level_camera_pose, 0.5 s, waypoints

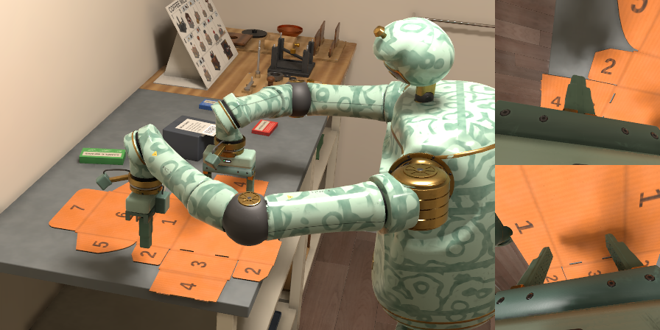R 2 853 1642, 2 100 2, -98 2 21, 84. L -162 848 1429, 0 100 0, 22 0 98, 0. Base. Camera 1781, 2 42 91, 100 -5 0
R500713661502600502402502521084 L459712607500600500522500598000 B500500500

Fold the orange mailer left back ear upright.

R496715659501600502402500521084 L459714607499600500522500598000
